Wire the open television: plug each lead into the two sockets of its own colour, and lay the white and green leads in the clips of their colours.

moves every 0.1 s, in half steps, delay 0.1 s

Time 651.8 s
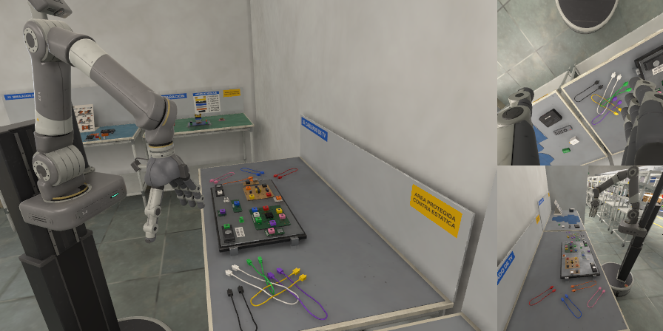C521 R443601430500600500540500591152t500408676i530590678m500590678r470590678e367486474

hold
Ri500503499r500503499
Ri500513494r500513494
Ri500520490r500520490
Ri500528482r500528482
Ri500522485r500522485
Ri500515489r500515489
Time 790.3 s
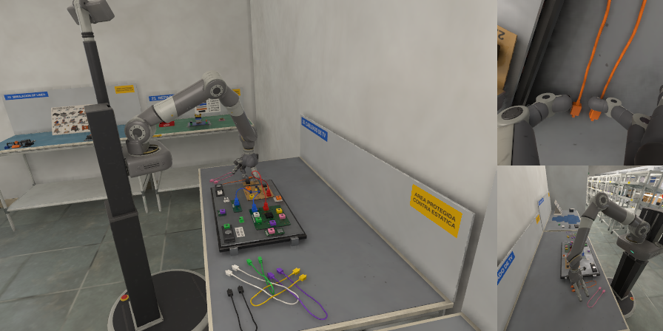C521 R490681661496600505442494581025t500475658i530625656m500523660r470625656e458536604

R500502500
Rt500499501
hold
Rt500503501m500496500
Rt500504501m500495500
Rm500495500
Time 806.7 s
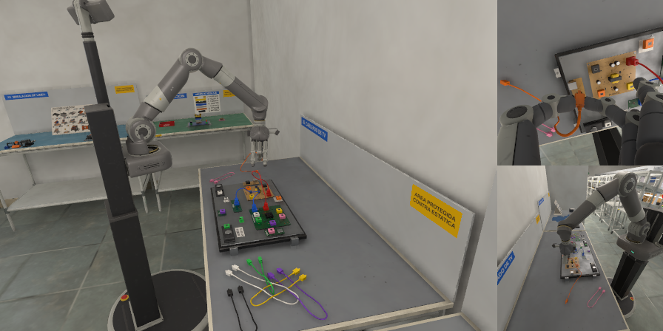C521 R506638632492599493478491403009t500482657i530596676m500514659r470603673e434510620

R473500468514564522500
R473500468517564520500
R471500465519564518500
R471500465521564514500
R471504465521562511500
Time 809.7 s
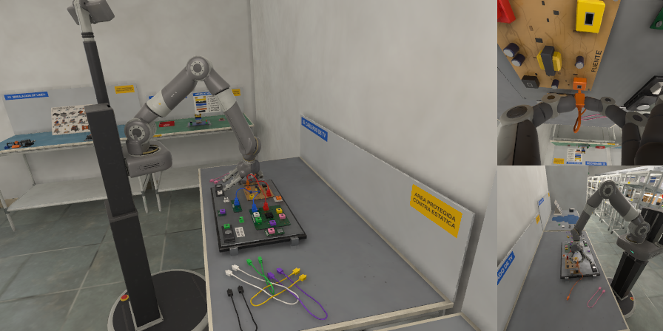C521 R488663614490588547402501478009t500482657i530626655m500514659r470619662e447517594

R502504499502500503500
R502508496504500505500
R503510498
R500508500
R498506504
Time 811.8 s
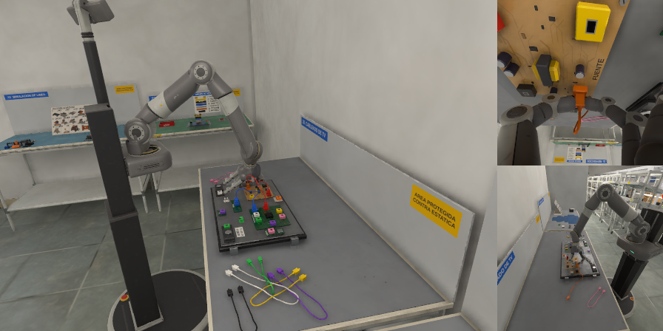C521 R489667614488587548402499478009t500482657i530626656m500515659r470620661e450521593

R500496500
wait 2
Rt500511494m500481490r500503497
Rt500499500m500499500r500501500
Rt500498500m500501500
Rt500497500m500502500r500498501
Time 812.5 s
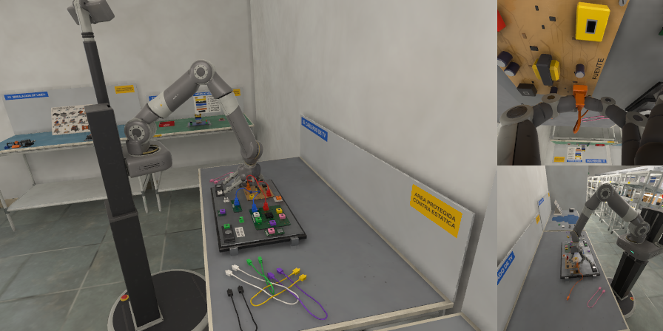C521 R489667614488587549402499478010t500482657i530626656m500515660r470621660e450521593

Rt500497499m500503499
Rt500494500m500506500r500503497
Ri500499501m500507500r500505496
R500500500500502500500t500497500m500505500
Rm500502500
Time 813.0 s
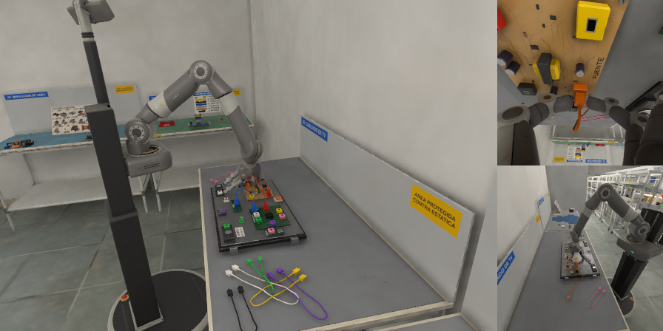C521 R489667614488587549402499478022t500476657i530626656m500521660r470615665e450521593

Rt500500501i500499501r500505496
Rt500500501r500505496
Rr500505496
Rr500503497
hold
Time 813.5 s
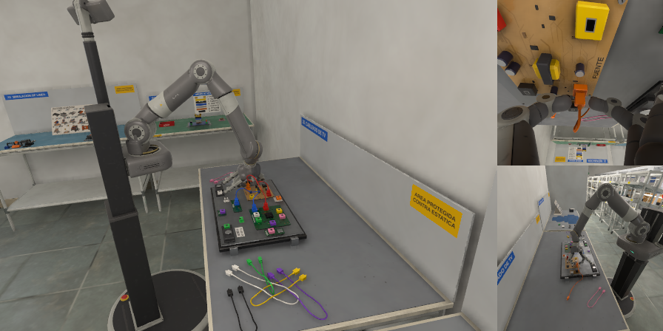C521 R489667614489587549402499479026t500475658i530625657m500523660r470622659e450521593

hold
R502488489r500501499
R504474479
R505456474500498500500
R505438476500494500500
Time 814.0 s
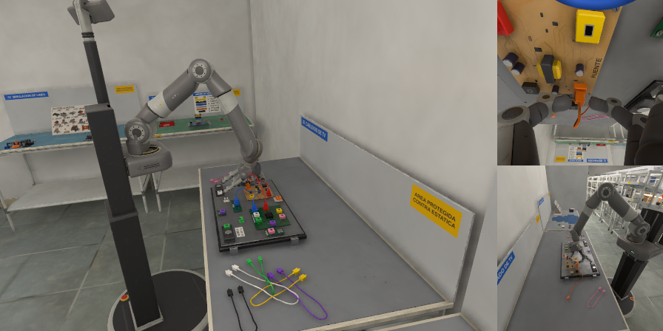C521 R489664612489587549402499479026t500475658i530625657m500523660r470624657e449519593

R503418488500488500500
R501402502499480498500
R499394516497472500500e450450510
R498390524494464499500
R495394526483456490500
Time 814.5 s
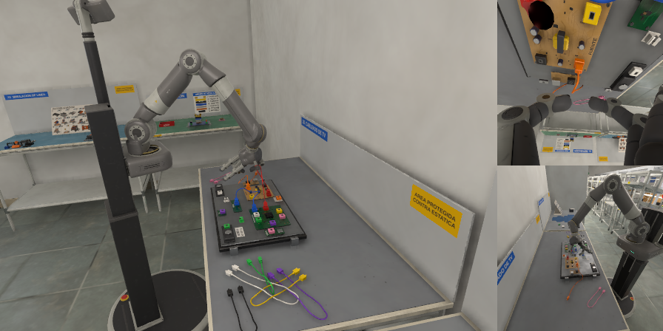C521 R489643610480584551407499464025t500475658i530625657m500523660r470624657e440510591

R491432537487446492500
R500468533490438497500
R501490527493430498500
R494498532495428496500
R493498533495428494500
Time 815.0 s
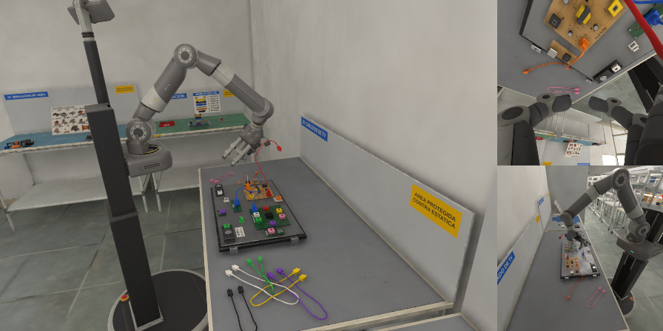C521 R488626617464589528438499422025t500475658i530625657m500523660r470624657e434504600

R494500532496428495500
R495500529498428494500
R495500529498428494500
R492500529498428494500
R492500529501428494500
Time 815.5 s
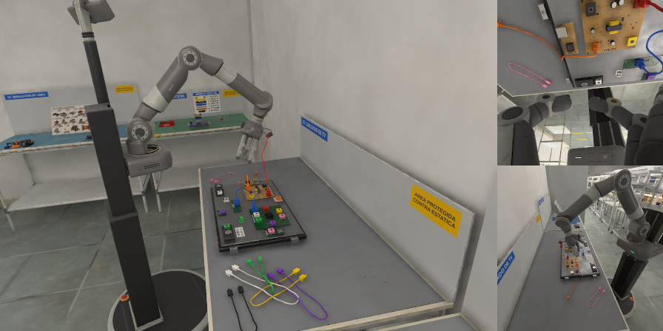C521 R486625625460592497503499400025t500475658i530625657m500523660r470624657e434506609

R492500529502430493500e481488514
R491498527502430493500
R489498526502428493500
R491500527504428495500
R489500528504430495500
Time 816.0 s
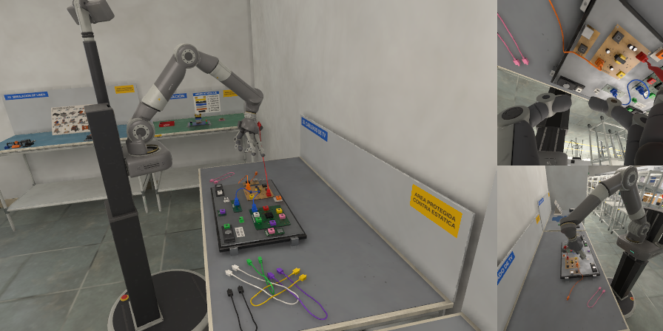C521 R484625633478594474572498431025t500475658i530625657m500523660r470624657e427502614

R489498526505430496500
R489498526505428496500
R491500524505430496500
R491500524506430498500
R493498523507430500500
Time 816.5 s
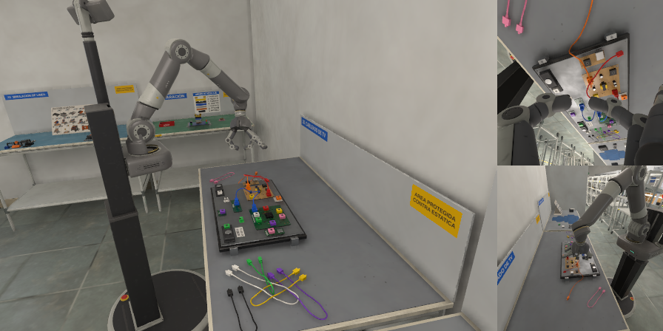C521 R482626639499596471599497486025t500475658i530625657m500523660r470624657e421498614

R493498520506434501500
R494500512503460500500
hold
hold
hold
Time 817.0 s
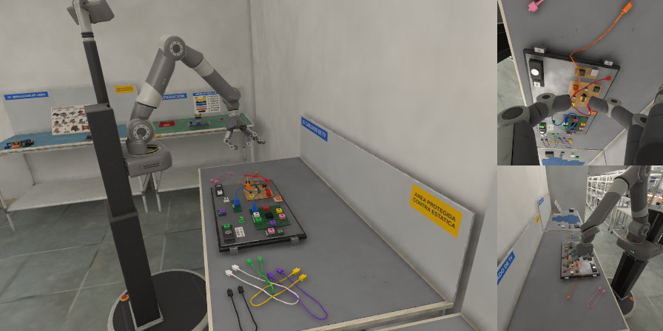C521 R481625644511597477595497532025t500475658i530625657m500523660r470624657e416494612

R496500508503470500500
R493500520504438502500e488490474
R490498523505428504500e488490471
R493498520505428504500
R494500522506428505500
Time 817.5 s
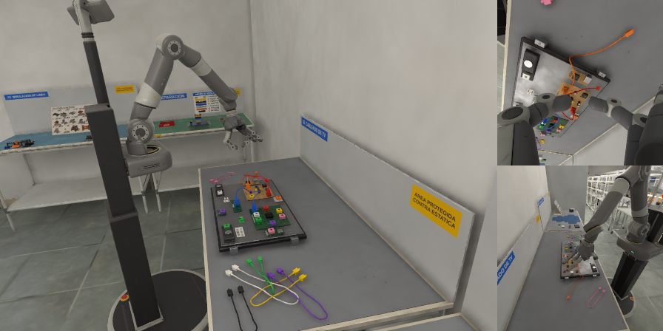C521 R480625647517597484577497564025t500475658i530625657m500523660r470624657e414493608

R494500522505428506500
R496498521504428505500
R495500524504430505500
R495500524502430506500
R495500524500428507500
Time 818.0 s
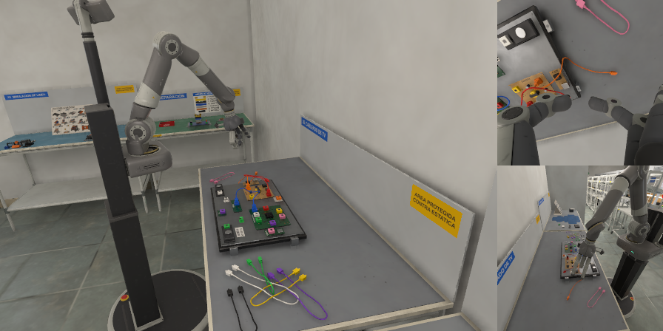C521 R478625654517598501518496598025t500475658i530625657m500523660r470624657e414492601

R495500524500428507500
R495500524500428507500e540518470
R497500525499428506500e544522472
R497502522498428507500e541526479
R495500524498428507500e540528487
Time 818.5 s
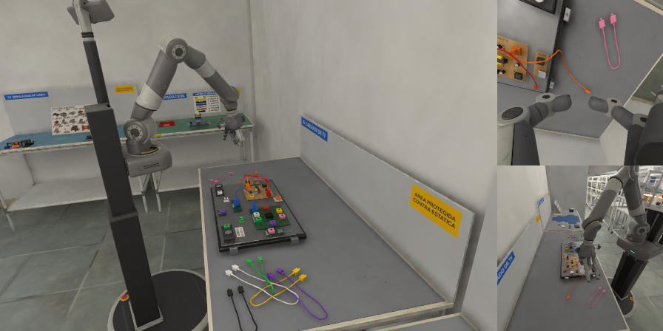C521 R477625661507599509450496587025t500475658i530625657m500523660r470624657e423496594

R495500526496428505500e540528493
R495504526495430504500e542530499
R495514526495432504500
R495536526497440502500
R493560528496448501500
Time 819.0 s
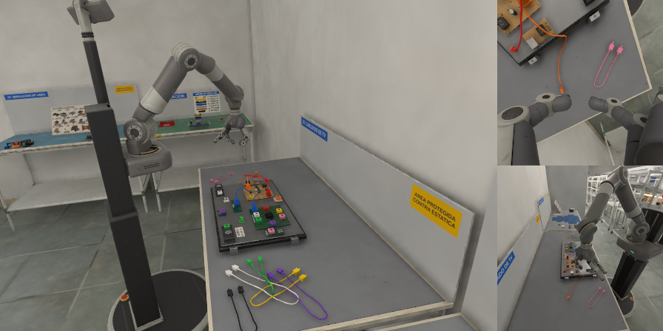C521 R475627668496600506407494535025t500475658i530625657m500523660r470624657e434504593

R493588530496454501500
R494608532497462500500
R492618529497466500500
R492616526499468498500
R493602523499474498500
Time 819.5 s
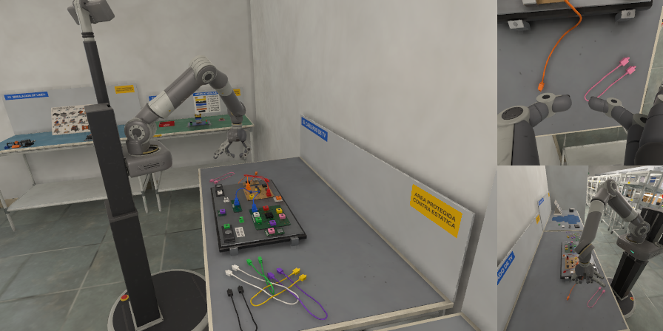C521 R473652676493600500400493493025t500475658i530625657m500523660r470624657e449521604

R495584516499480498500
R497556510502488499500
R498532504502496499500
R500512500
hold
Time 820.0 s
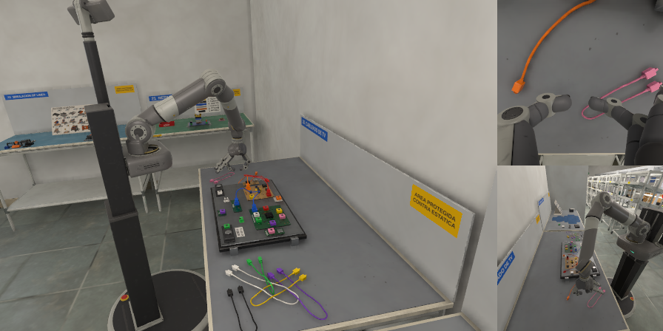C521 R472672680494600498403493477025t500475658i530625657m500523660r470624657e456535613

hold
hold
hold
R506500501500520500500
R511500502500542500500
R514498502500554500500e500500497
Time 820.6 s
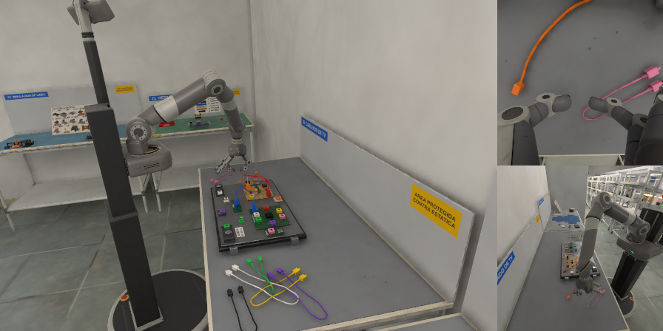C521 R472672680494600499402494483025t500475658i530625657m500523660r470624657e456535613

R517498502500562500500
R518500501500568500500
R518500501500570500500
R517500502500570500500
R517498502500570500500
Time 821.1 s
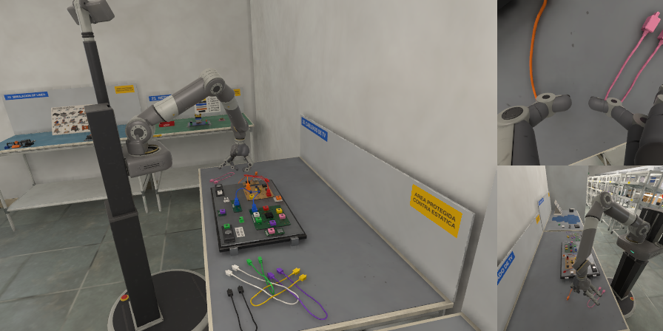C521 R477672681494600502410494542025t500475658i530625657m500523660r470624657e455534614

R518498504500570500500
R517500502500568500500
R517500502500568500500
R518498501500570500500
R517498502500570500500
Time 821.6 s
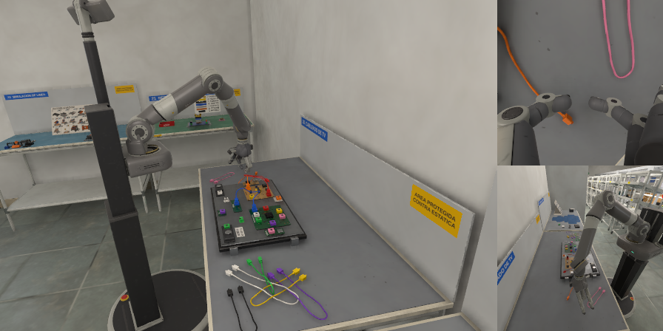C521 R482672682497600505457494590025t500475658i530625657m500523660r470624657e453531618

R517500502500570500500
R517500502500570500500
R517500502499568498500
R517500502499568498500
R518498504500570500500e489498521
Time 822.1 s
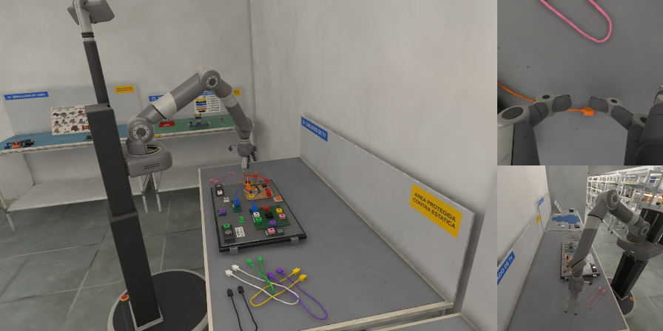C521 R487672682501600506523494597025t500475658i530625657m500523660r470624657e449529625

R518498504502570499500e490498520
R518500501500568500500
R515500504500568500500
R516500505500570500500
R518498504499570498500
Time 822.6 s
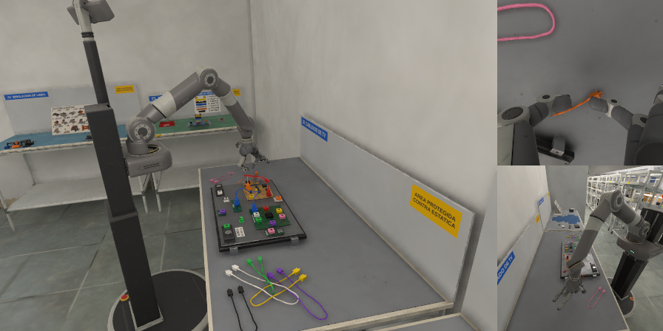C521 R492672683504600504579495561025t500475658i530625657m500523660r470624657e445529632

R518498501499568498500
R517500502500568500500
R517500502500568500500
R517500502500562500500
R512502503499552498500
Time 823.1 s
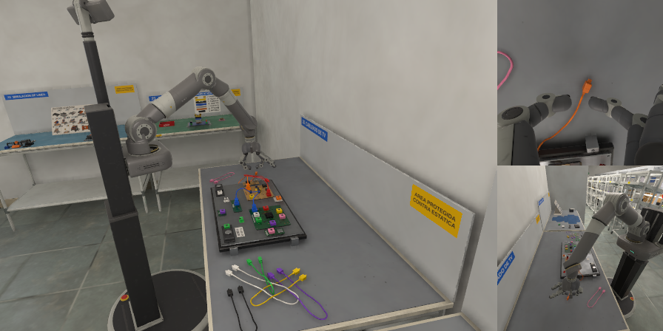C521 R497672684505600500600495498025t500475658i530625657m500523660r470624657e441531640

R508502501499536498500
R507502502500522500500
R504502499500510500500
hold
hold
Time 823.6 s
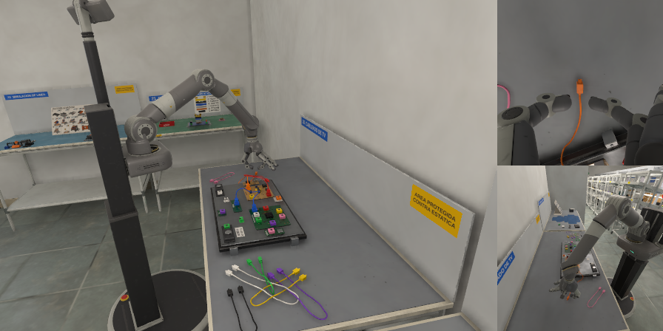C521 R500672684505600498594494467025t500475658i530625657m500523660r470624657e440533644

R501516502502494499500
R504534502500492500500
R503538500500494500500
R503530500
R499524498
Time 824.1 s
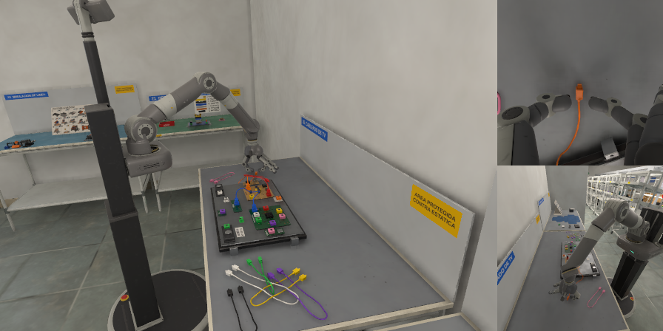C521 R500678685505600498595494471025t500475658i530625657m500523660r470624657e442537645

R499518498
R500510500
hold
hold
Rt500504500m500496500
Rm500495500
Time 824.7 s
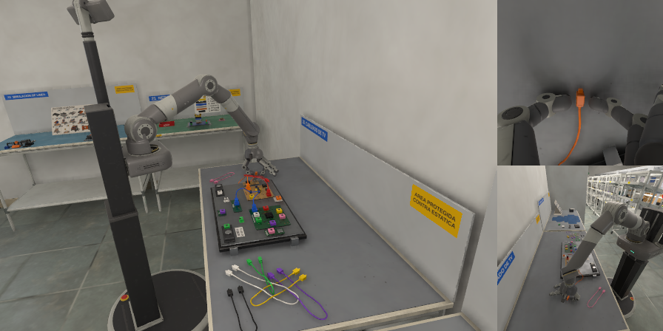C521 R500682685506600498596494471025t500475658i530625657m500523660r470624657e443540646

Rt500504500
Rt500503500m500495500
Rt500503500m500495500
Rm500495500
Rt500503500m500495500
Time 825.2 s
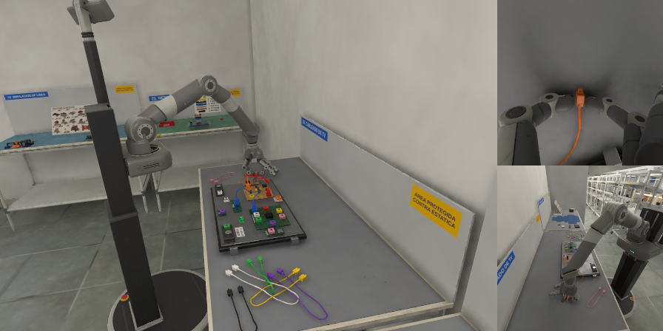C521 R500682685506600498596494471013t500480658i530625657m500516660r470624657e443540646

Rt500504500m500495500
Rt500499500m500499500
Rt500501499i500499501m500497498r500498502
Rt500503498i500495504m500493496r500493506
Rt500505497i500491508m500491494
Rm500492495r500492506
Rt500506498i500492506m500491496r500492506
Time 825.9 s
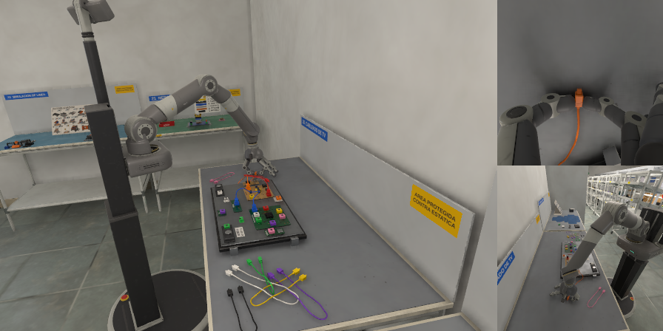C521 R500682685506600498596494471008t500481657i530620661m500512659r470620661e443540646

Ri500492506r500492506
Ri500492506r500492505
Ri500492505r500492505
Rt500504498i500497502m500493496r500495503
Rt500501499i500502499m500497499r500501500
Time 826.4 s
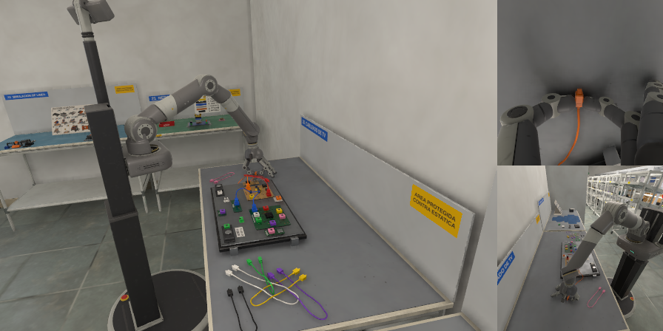C521 R500682685506600498595494471007t500482657i530610669m500512660r470609669e443540646

Rt500499500m500501500r500502499
Rt500498500m500502500r500503498
Rt500497500m500503500
Rt500495500m500504500
Rt500492500i500505496m500509500r500507495
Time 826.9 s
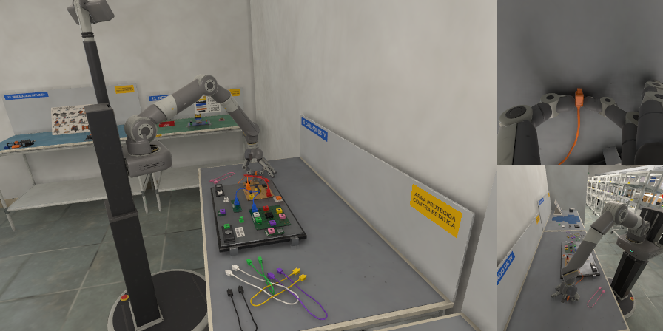C521 R500682685506600498595494471011t500480657i530610669m500514660r470611668e443540646

Rt500491501i500512490r500510492
Rt500492501i500513489r500511492
Ri500510492m500502500r500508494
Rt500496501i500506495r500505496
Ri500505496
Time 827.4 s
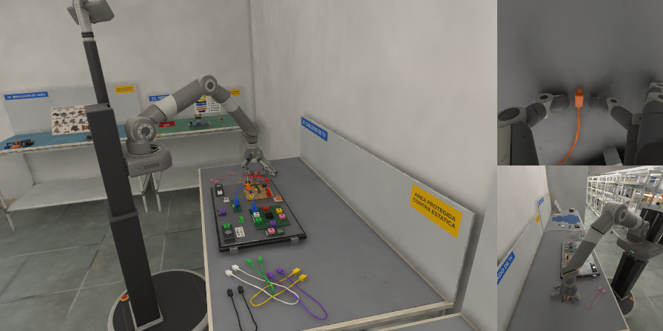C521 R500682685506600498596494471029t500471657i530617663m500523660r470623659e443540646

Ri500505496
Rt500499501
Rt500500501i500504496
R500500500t500501501
R500488500i500504497
R500476500t500502501i500505496
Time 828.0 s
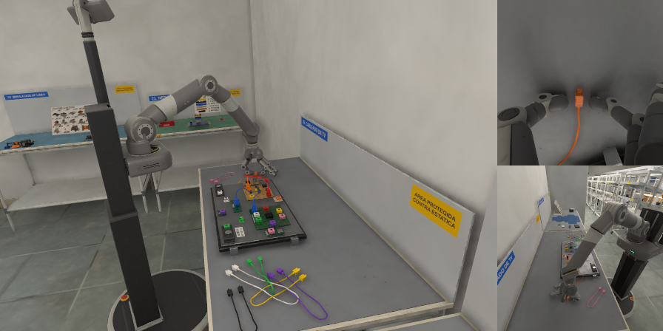C521 R500682685506600498596494471030t500470658i530621660m500523660r470623658e443540646

R500474500500498500500t500504500i500504496
R497484500i500501499
R497504500
R500520500i500503498
R500524500
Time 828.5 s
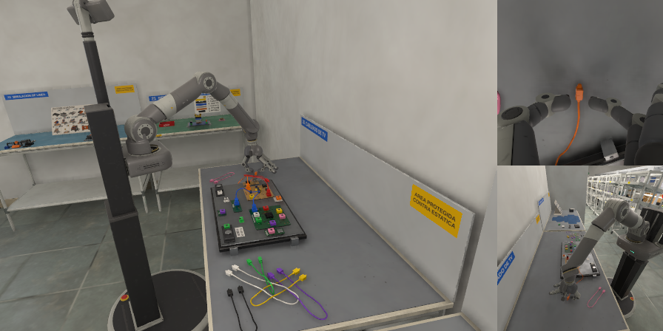C521 R500678685506600499596494472026t500474658i530623659m500523660r470623658e442537645

R500518500i500501498
R500510500
hold
Ri500501500
Ri500500501
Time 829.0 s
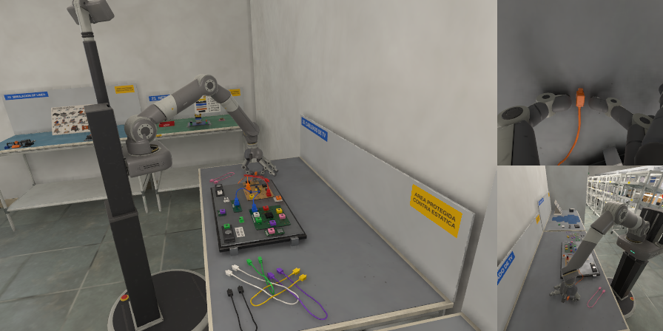C521 R500682685506600498596494472025t500475658i530624657m500523660r470623658e443540646

Rt500504500i500500501m500496500
Rt500505500m500495500
Rm500495500
Rt500504500m500495500
Rt500503500m500495500
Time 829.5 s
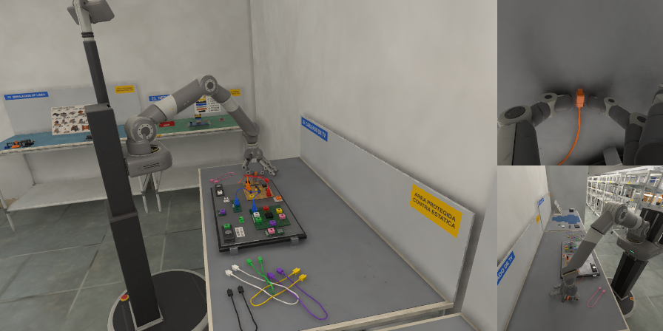C521 R500682685506600498596494472017t500478658i530624658m500519660r470623658e443540646

Rt500503500m500495500
Rt500503500m500495500
Rt500504500m500495500
Rt500500499m500497498
Rt500502498i500498502m500494496r500498502
Rt500504497i500493505m500491494r500494505
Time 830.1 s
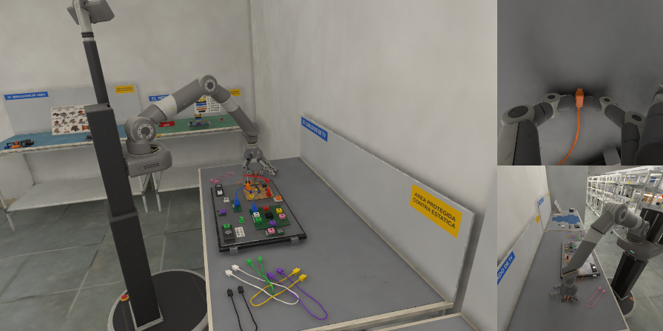C521 R500682685506600498596494472008t500482658i530624658m500513661r470623658e443540646

Ri500490508r500490508
Rt500506498m500491496r500491507
Ri500492506r500492506
Ri500492505r500492505
Ri500492505r500492505
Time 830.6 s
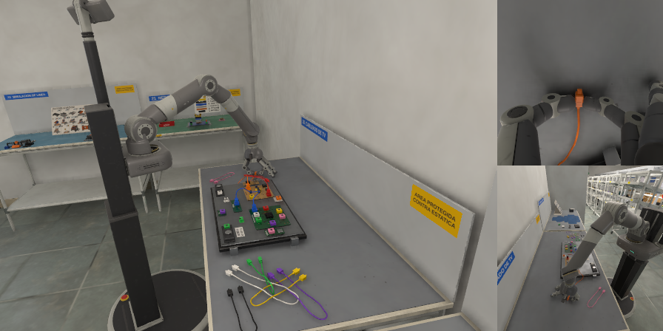C521 R500682685506600498596494472007t500482657i530613666m500512660r470613666e443540646

Ri500492505r500493504
Rt500504498i500495503m500492496r500495503
Rt500502499i500499501m500497498r500499501
Rt500499500i500502498m500501500r500502499
Rt500498500m500502500
Rt500496500m500503500
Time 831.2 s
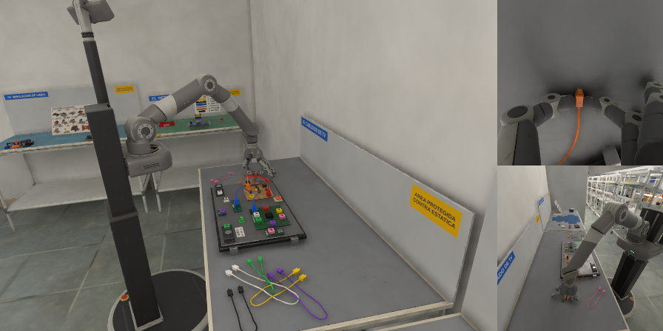C521 R500682685506600498596493472008t500482658i530608670m500514660r470608670e442540646

Rt500495500m500504500
Rt500492500i500507495m500509500r500505497
Rt500495500i500510493m500507500r500507495
Ri500510493r500515488
Ri500508494r500509493
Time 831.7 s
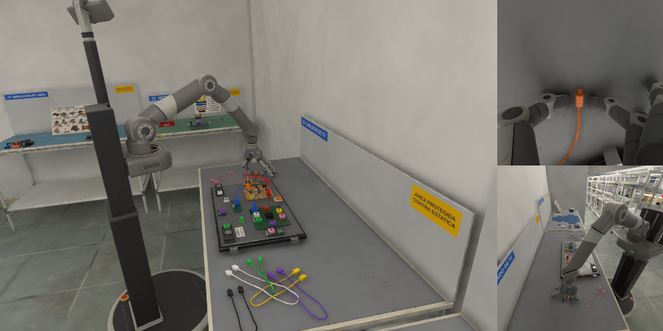C521 R500682685506600498596494472023t500475657i530614665m500521660r470613667e443540646

Rt500499501i500507495r500508493
Rt500499501i500505496
hold
Ri500501499
Rt500499501
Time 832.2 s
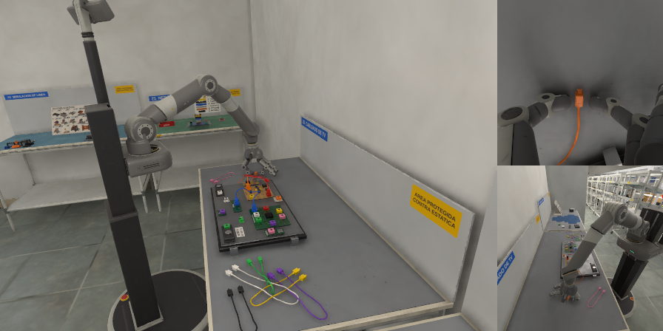C521 R500682685506600498596494472026t500474658i530624657m500523660r470624657e443540646

hold
R500488500
R500476500
R499474498t500501500
R497484500
R498502501
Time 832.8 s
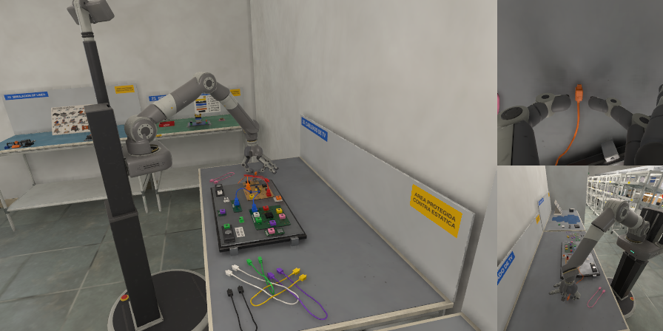C521 R500677685506600499596494472026t500474658i530624657m500523660r470624657e442537645

R500520500
R500524500
R500520500
hold
hold
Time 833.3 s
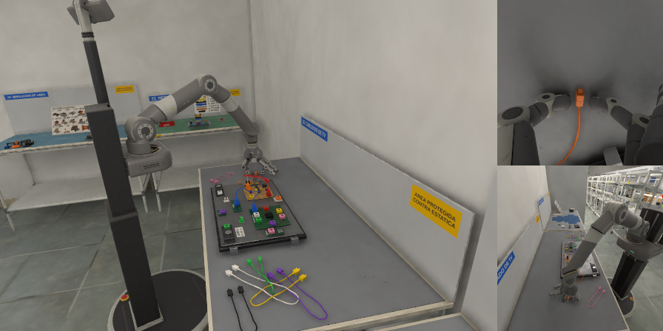C521 R500682685505600498596494472025t500475658i530624657m500523660r470624657e443540646

R502502499
hold
Rt500503500m500496500
Rt500505500m500495500
Rm500495500
Rt500504500m500495500
Rt500503500m500495500
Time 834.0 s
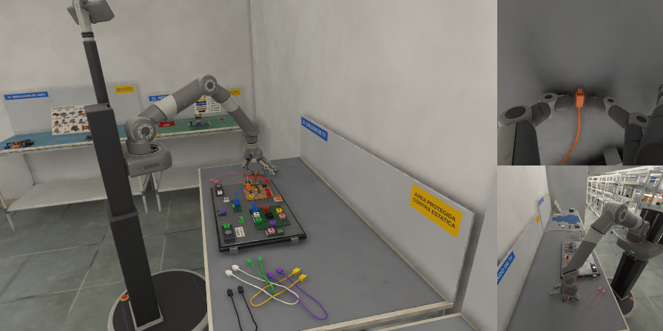C521 R500682685506600498596494472017t500479658i530624657m500518660r470624657e443540646

Rt500503500m500495500
Rt500503500m500495499
Rt500504500m500494499
Rt500500499m500498498
Rt500502498i500495504m500495496r500496504
Rt500504497i500493506m500491494r500493506
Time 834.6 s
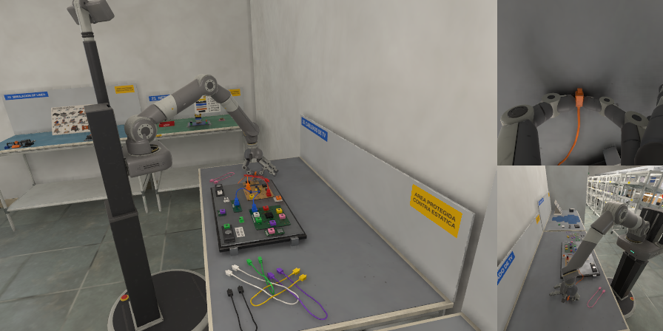C521 R500682685506600498596494472008t500482658i530624657m500513661r470624657e443540646

Ri500493506r500493506
Rt500505498i500492506m500491496r500492506
Ri500492506r500492506
Ri500492506r500492506
Ri500492505r500492505
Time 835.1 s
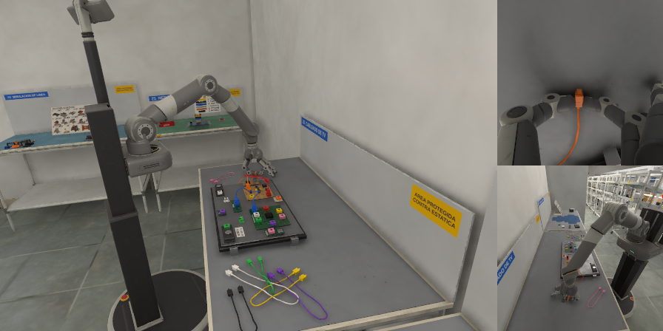C521 R500682685506600498596494472007t500482657i530614665m500512659r470615665e443540646

Ri500492505r500492505
Ri500492505r500493505
R497492500i500492505r500492505
R497482500i500492505r500494503
R506474491500502500500r500499500
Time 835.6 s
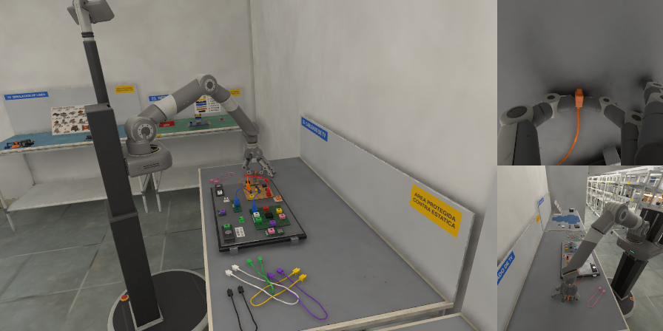C521 R500681685506600498596493472007t500482657i530605672m500512659r470606671e442539646

R516468478500506500500i500497501r500499500
R529466458499510498500r500496502
R541470441499516498500e510480467
R553478425498520497500i500497501r500495502e518488461
R561486411498522497500
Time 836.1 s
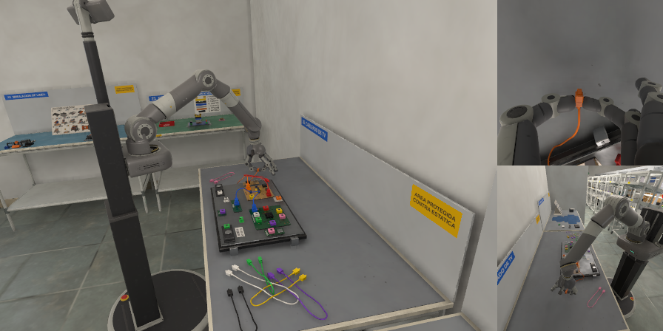C521 R506673676507600497593492464007t500482657i530599675m500512659r470600674e442533641

R559490413496524495500i500496502r500497501
R557492419496522495500
R546500435498518497500
R534506452498512497500
R518512471498506497500
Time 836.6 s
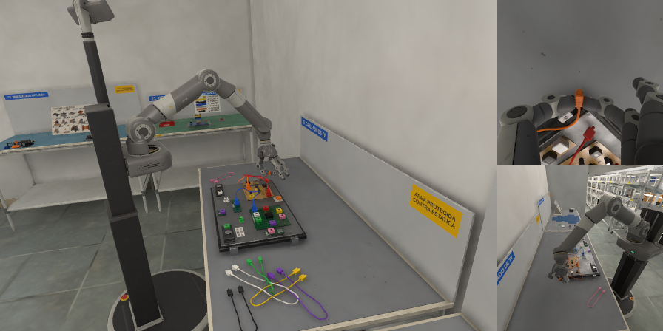C521 R521670654510599493583488446007t500482657i530595676m500512659r470596676e448534632

R508510487499504498500
R502506496
hold
hold
hold
